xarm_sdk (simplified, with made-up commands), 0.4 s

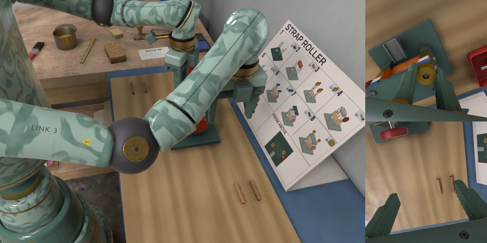R 568 -144 210, 0 0 -100, 100 -1 0, 80. L 504 74 148, 0 0 -100, 63 77 0, 25. Base. Camera 330 -609 686, 19 69 -70, 97 -23 3
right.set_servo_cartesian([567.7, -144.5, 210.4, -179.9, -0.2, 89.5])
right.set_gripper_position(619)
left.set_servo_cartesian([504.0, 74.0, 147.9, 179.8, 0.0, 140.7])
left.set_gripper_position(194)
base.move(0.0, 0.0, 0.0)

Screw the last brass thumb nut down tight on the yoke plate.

right.set_servo_cartesian([567.7, -144.3, 210.4, -179.9, -0.2, 89.5])
left.set_servo_cartesian([504.6, 74.0, 146.4, 179.9, -0.2, 104.4])
left.set_gripper_position(310)
base.move(0.0, -0.1, 0.0)
